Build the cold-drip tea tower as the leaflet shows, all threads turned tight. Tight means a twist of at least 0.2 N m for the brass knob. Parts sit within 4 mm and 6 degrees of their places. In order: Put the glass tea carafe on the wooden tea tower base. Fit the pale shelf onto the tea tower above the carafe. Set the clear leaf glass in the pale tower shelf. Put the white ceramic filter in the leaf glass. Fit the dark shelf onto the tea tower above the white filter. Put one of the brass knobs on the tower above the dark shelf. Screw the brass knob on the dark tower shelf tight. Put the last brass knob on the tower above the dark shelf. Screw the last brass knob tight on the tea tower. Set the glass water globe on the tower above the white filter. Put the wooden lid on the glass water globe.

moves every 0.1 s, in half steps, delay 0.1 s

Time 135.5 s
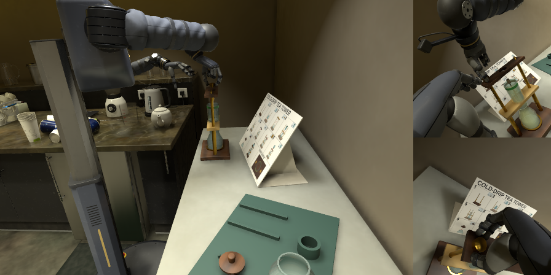C522 R502551553500600500597500476031t515524624i524569625m506569625r490541560l478540555e499500482 L464548575539583460425554539096t515512623i521394624m504394625r487393622l472396602e355542588

R502500496500390500500l501499504
R502500496500386500500l500500502e551482406
R500500497500384500500r500500502l500500501
R500500500501390502500t500504500i500497500m500497500r500501502
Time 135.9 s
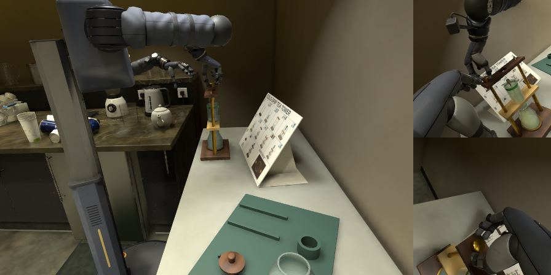C522 R503550553500600499585500553031t515524624i524570625m507570625r490539564l479539559e509496466 L465548575539583460425554539096t515512623i521394624m504394625r487393622l472396602e355542588

R500500500503428500500t500511500i500489500m500489500e520496444
R501500502503472500500t500507499i499497500m499498500r500501500
Rt501514496i499495498m499496498r500500498l500500498
R500502503t502524491i498492496m499493496r500500497
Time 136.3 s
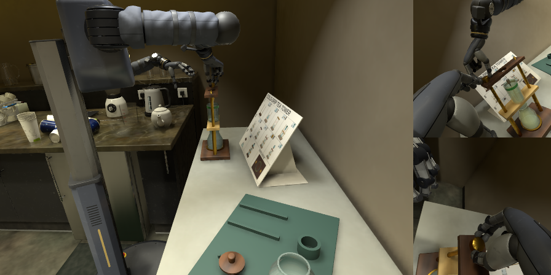C522 R503550553500600500554500584022t515527625i524565626m506565625r490540566l479539559e514495455 L464548575539583460425554539096t515512623i521394624m504394625r487393622l472396602e355542588

Rt503527490i499490496m500491496r500500497l501500497
Rt504527490i498487496m500489496r500500497
R502504503r500500497l501501498
R501508504500502500500r500500497l500501498
